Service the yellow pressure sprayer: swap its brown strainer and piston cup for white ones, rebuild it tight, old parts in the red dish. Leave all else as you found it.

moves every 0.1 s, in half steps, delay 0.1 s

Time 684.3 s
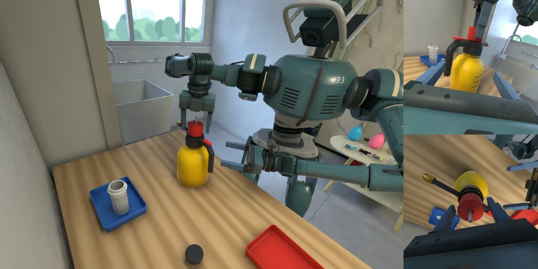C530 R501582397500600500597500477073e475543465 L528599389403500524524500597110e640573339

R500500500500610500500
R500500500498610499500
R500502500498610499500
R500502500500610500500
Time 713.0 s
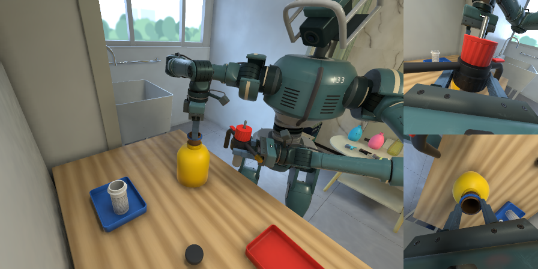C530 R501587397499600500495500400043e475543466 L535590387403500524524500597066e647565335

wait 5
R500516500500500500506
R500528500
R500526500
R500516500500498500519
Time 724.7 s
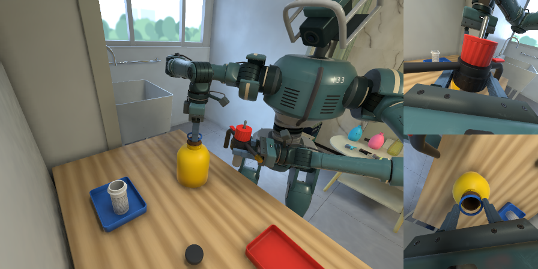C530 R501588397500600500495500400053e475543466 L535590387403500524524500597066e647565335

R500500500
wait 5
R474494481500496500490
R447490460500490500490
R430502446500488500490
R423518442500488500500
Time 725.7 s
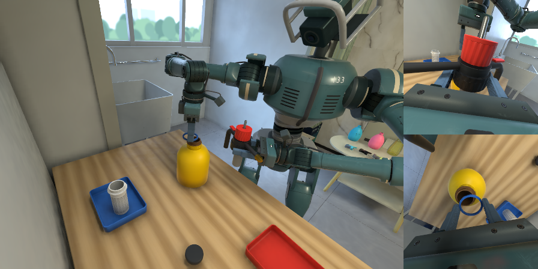C530 R496587393500600500499500400052e475541464 L535590387403500524524500597066e647565335

R421528441499488502500e496472459
R419528440499488502500e496474451
R418526439499488502500e497478445
R419528440500486500500e499478437
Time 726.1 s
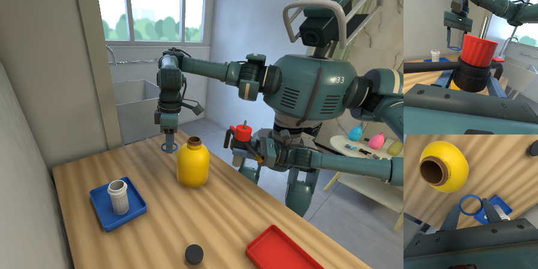C530 R479591380500600500507500400052e474536454 L535590387403500524524500597066e647565335

R420526438499486502500e502482436
R420528438499488502500
R420528438499488502500
R421528441499488502500
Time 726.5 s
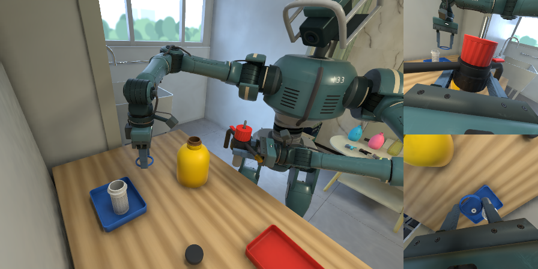C530 R462597367500600501517501401052e474532440 L535590387403500524524500597066e647565335

R424526443500488500500
R428524445500490500500
R451518460499492502500
hold
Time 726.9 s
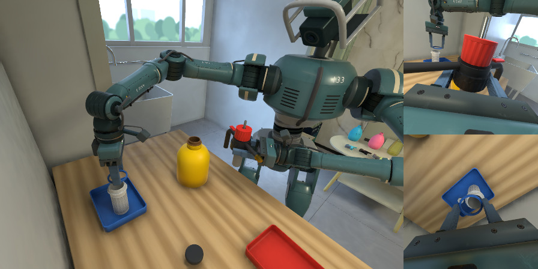C530 R445602355500600501525501403052e478535421 L535590387403500524524500597066e647565335

hold
hold
R500500500
hold
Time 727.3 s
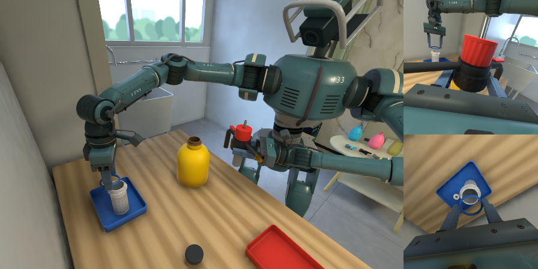C530 R443603353499600500526500404052e479536418 L535590388403500524524500597066e647565335

hold
hold
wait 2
R508502502497500512500
R518504506493500524500
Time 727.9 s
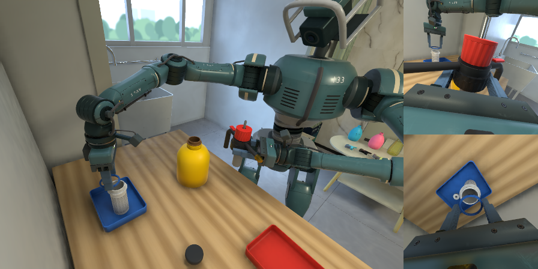C530 R443603353499600500526500404052e479536418 L535590387403500524524500597066e647565335

R522504506490500529500
R520506505491500527500
R513510501495500516500
R504514500
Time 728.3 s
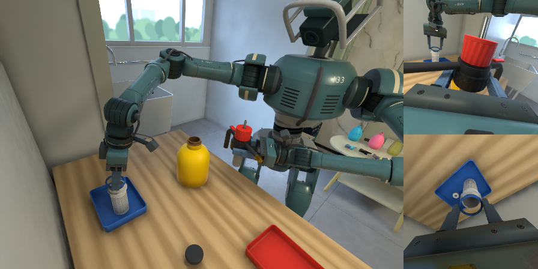C530 R447605354480598495526501403052e476533427 L535590388403500524524500597066e647565335

R497512501500500500500
R492504498
R490498497
R492500498501500498500
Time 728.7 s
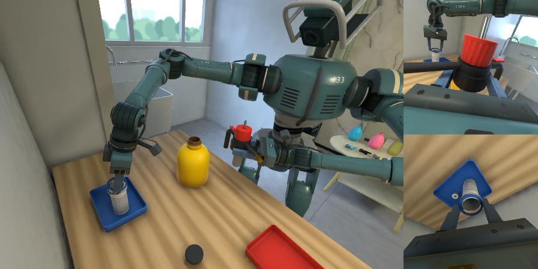C530 R447607354478597494526500403052e476534427 L535590387403500524524500597066e647565335

R496504500504500489500
R500506500507500476500
R502506501507500472500
R502506501506500473500
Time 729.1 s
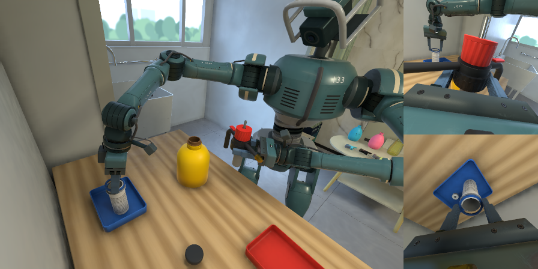C530 R446607354486599497526501403052e476535424 L535590387403500524524500597066e647565335

R504506500506500482500
R504506500
hold
hold
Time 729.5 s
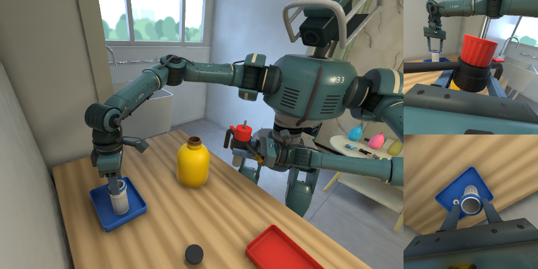C530 R446608354500600501526501404052e478538419 L535590387403500524524500597066e647565335

R500500500
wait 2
R500504500
R500506500500500500514
R500506500
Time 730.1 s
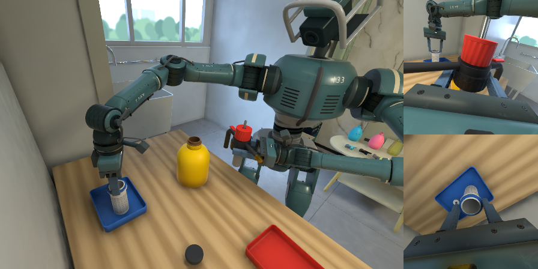C530 R446609354500600501526501404052e478538420 L535590387403500524524500597066e647565335

hold
hold
hold
hold
R506456506500488500500
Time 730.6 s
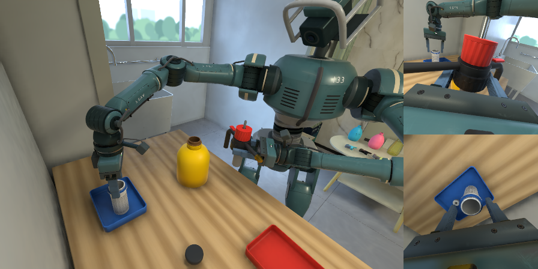C530 R446610354500600501526501404066e478538419 L535590387403500524524500597066e647565335

R515418513500474500496
R541422533498468499500
R567454552500468500500
R579472564500468500500
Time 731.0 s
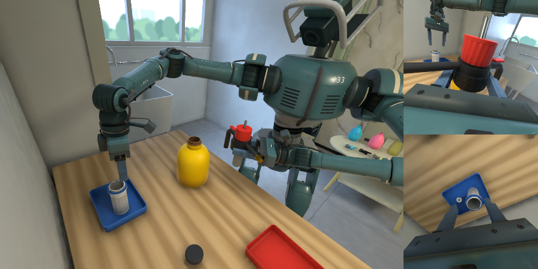C530 R453596359500600500543500410062e476533427 L535590387403500524524500597066e647565335

R582480566500468500500
R584482567501468498500
R585482565501468498497
R585482565501468498500
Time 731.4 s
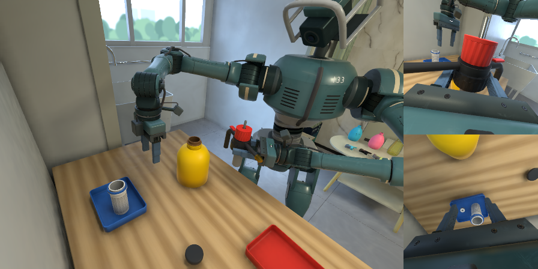C530 R470592372499600499564500423062e473534446 L535590387403500524524500597066e647565335

R586482568501468498500
R586482568503468499500
R586484568503468499500
R584482567501468498500
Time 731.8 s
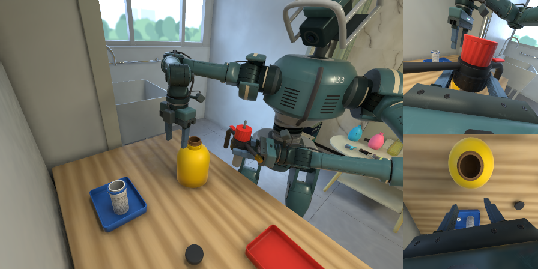C530 R488588386499600499580500440059e474539459 L535590387403500524524500597066e647565335

R580484562501470498500
R551490541501482498500
R519498515
hold
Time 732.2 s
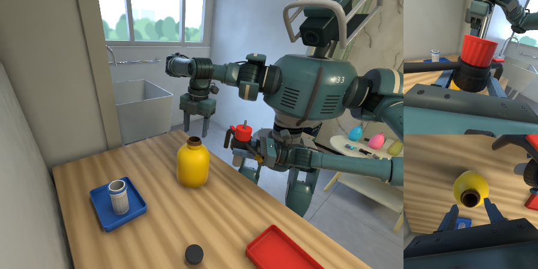C530 R501585397499600499589500455059e475543466 L535590388403500524524500597066e647565335

hold
hold
hold
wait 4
R498518499
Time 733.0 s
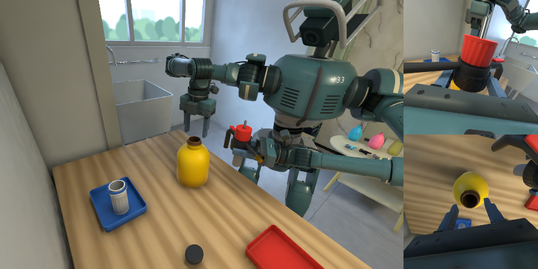C530 R502585397500600499589500455059e475543466 L535590387403500524524500597066e647565335

R496536500
R497536501
R500526500
R500514500
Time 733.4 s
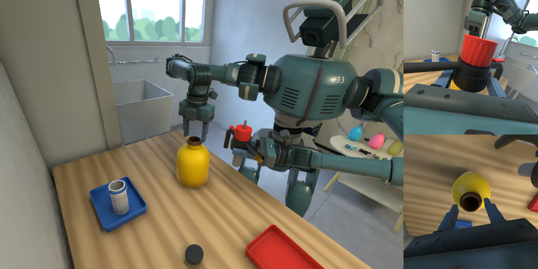C530 R501591397500600499589500455059e476544467 L535590387403500524524500597066e647565335

hold
hold
R502500501500500500494
hold
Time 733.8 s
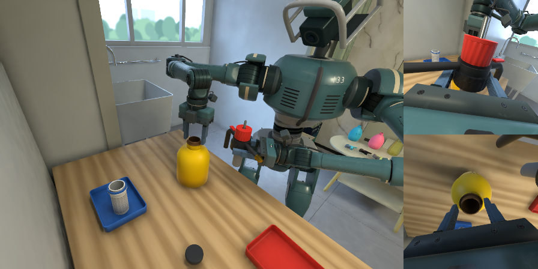C530 R501593397500600499589500455059e476544467 L535590387403500524524500597066e647565335

hold
R500500500500500500494
hold
R500500500500500500494
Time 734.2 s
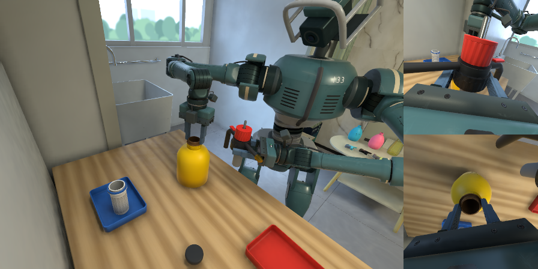C530 R501593397500600499589500455047e476544467 L535590387403500524524500597066e647565335

hold
R500500500500500500494
hold
R500500500500500500494
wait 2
R500454500
R500406500
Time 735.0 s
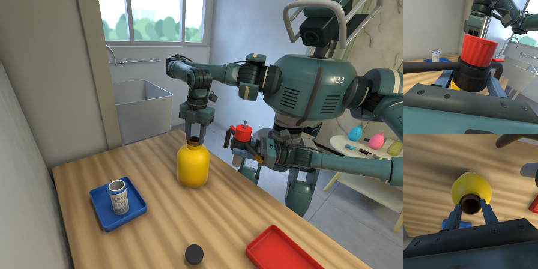C530 R501593397500600499589500455043e476544467 L535590387403500524524500597066e647565335

R500386500
R502390497
R511410476503498499500e495448453
R525438452503496499500e496434438
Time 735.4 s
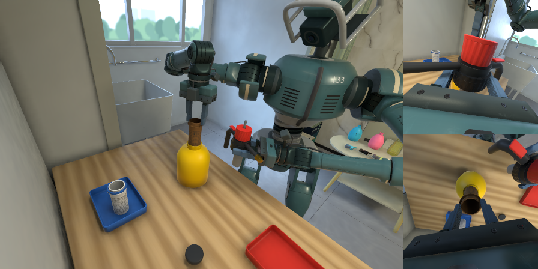C530 R501571397500600499589500455043e475540463 L535590387403500524524500597066e647565335

R536480429500494500500
R545518413
R549536406498494499500
R550538404498494499500
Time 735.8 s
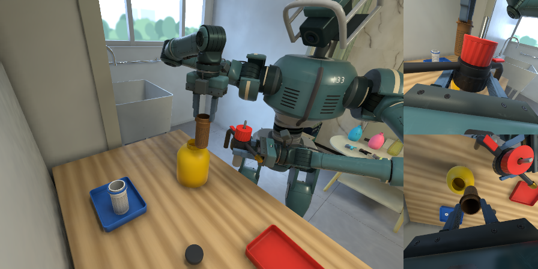C530 R508565383500600500591500458043e475527448 L535590387403500524524500597066e647565335

R552538405498494499500
R555538409498494499500e529476401
R558538411e536480401
R560538412497496501500e541490401
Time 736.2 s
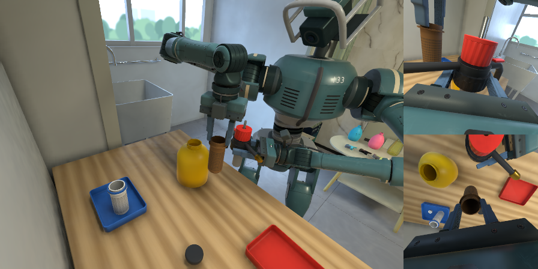C530 R519573363500600500592500462043e479521426 L535590387403500524524500597066e647565335

R565538415498494499500e547500402
R568538417498494499500e552508405
R573538422498494499500e558510411
R576538424498494499500e562512416
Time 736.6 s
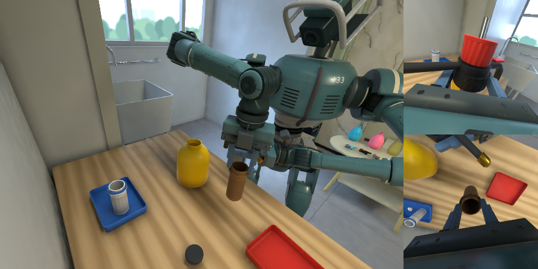C530 R532581345500600500594500465043e489520405 L535590387403500524524500597066e647565335

R579538428498494499500
R581538431498494499500
R582538434
R584538435500496500500
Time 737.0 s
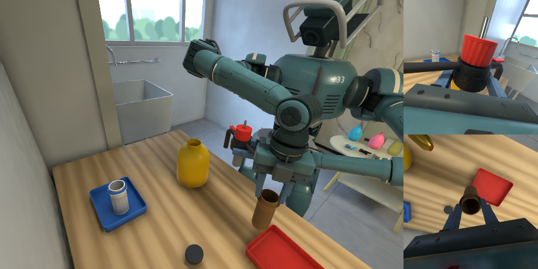C530 R549589329500600500595500469043e504523388 L535590387403500524524500597066e647565335

R585538436498494499500
R584540438498494499500
R569556448498494499500
R549570463
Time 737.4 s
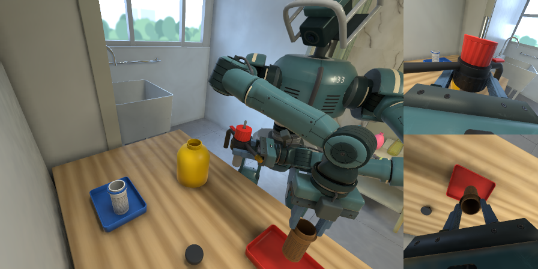C530 R566597315500600500596500472043e523531375 L535590387403500524524500597066e647565335

R523556481
R507530492
R501516498500498500500
R500514500
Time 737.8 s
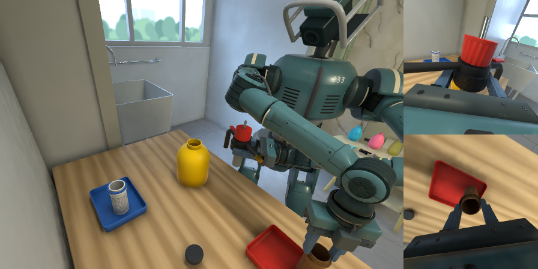C530 R573608310500600500597500474043e532538371 L535590387403500524524500597066e647565335

hold
hold
hold
R499502502500500500512
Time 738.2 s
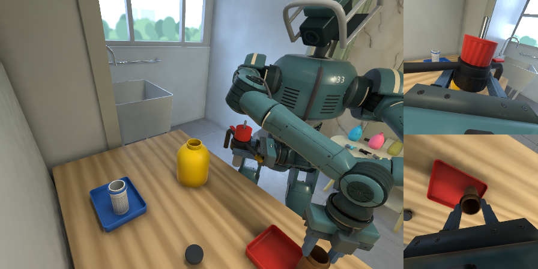C530 R573609310500600500597500475043e532540371 L535590387403500524524500597066e647565335

hold
hold
hold
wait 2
R489458503500510500500e486470508
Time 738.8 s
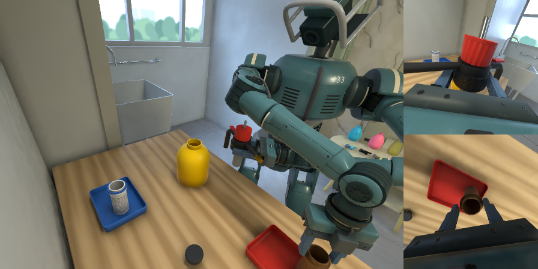C530 R573610310500600500597500475055e532540371 L535590387403500524524500597066e647565335

R470422508500518500500e468446516
R438436520499522502500e441450526 L499498502
R410476532500520500497
R392496535500520500500
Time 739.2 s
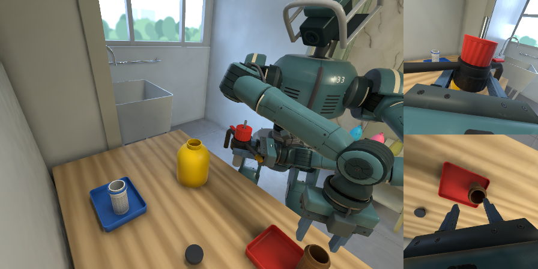C530 R567599313500600499594500465055e525532374 L535589388403500524524500597066e647565335

R390500536500522500500
R394500536502522501500
R394500536502520501500
R391500537500520500500e433494556
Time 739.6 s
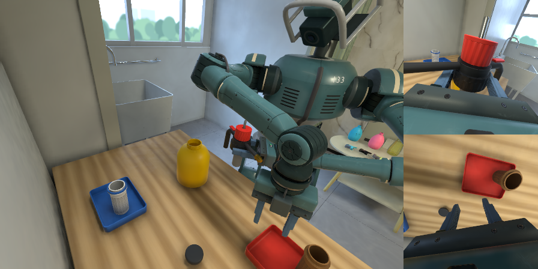C530 R544598320500600499587500450052e506529384 L535590388403500524524500597066e647565335

R391500537500520500500e439494557
R394498536500522500500e447496557
R394500536502522501500e451502557
R394500536502520501500e456504556
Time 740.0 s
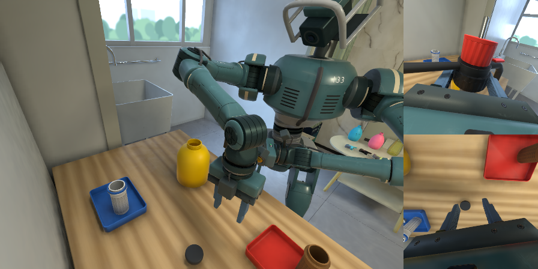C530 R520598328500600499578499437052e493528396 L535590388403500524524500597066e647565335

R391500537500520500500e460502558
R392498535500522500500
R394498536502522501500
R394500536502520501500
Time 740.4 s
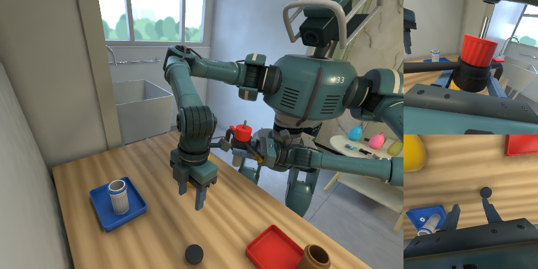C530 R498598336500600499567499426052e484529409 L535590388403500524524500597066e647565335

R392500535500520500500
R391500537500522500500
R393500538500522500500
R394500536501520503500e491506525
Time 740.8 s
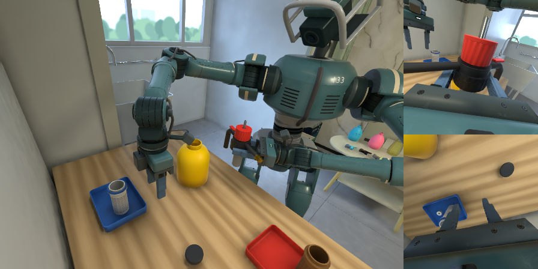C530 R475598344501600500555499416052e479532418 L535590388403500524524500597066e647565335

R395502534501520503500e495504513
R403514532500520500500e497510505
R419526529500520500500
R452520516
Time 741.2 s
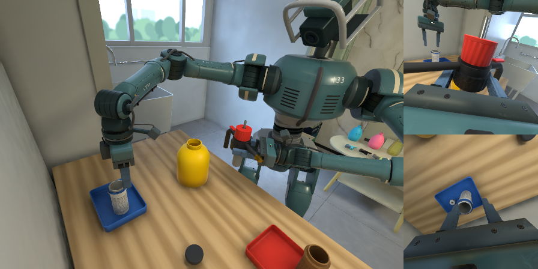C530 R453599352501600500541499409052e478534421 L535590388403500524524500597066e647565335

R485506505499504502500
R501498498
hold
hold
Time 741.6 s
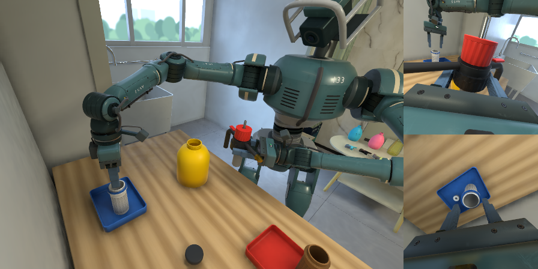C530 R446602354500600499536499407052e477536421 L535589388403500524524500597066e647565335

hold
hold
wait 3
R500518500
R500534500
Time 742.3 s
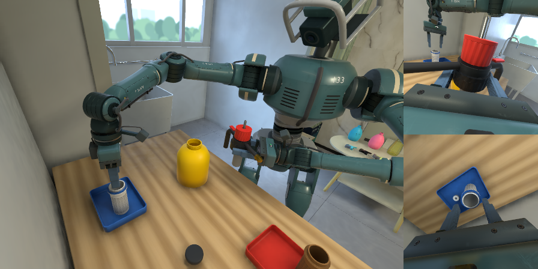C530 R446602354500600499536499407052e477535421 L535590388403500524524500597066e647565335

R500536500
R500526500
hold
R500504500
